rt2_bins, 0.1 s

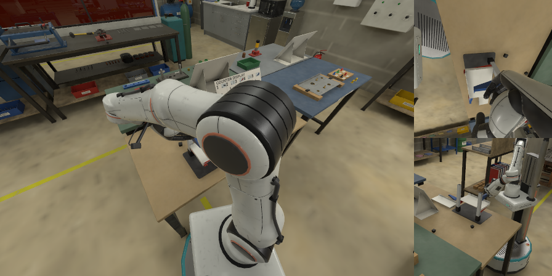R 432 102 297, -13 -97 -21, 46 13 -88, 25, tips 23 34 155, 24 98 156, 9 62 105, -14 57 94, -31 55 85. Base. Head -11 49. Camera 17 143 756, 64 -13 -76, -20 -98 0

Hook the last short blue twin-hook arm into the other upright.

0 127 120 130 131 117 109 208 128 128 128 128 128 128 128 128 128 128 128 128 128 128 128 128 128 128 128 128
